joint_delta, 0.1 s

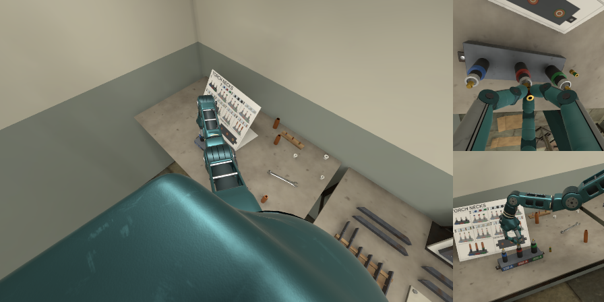R joints -63 50 47 6 -72 166, 336 499 135, -6 -23 -97, -23 -94 24, 6, tips 0 -11 152, 10 6 152, -10 6 152. Torso joints 787. Base. Camera 74 53 817, 34 40 -85, 76 -65 0

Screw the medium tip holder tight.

R501501498504500491494t500503499i497498498m504497497 B500500500
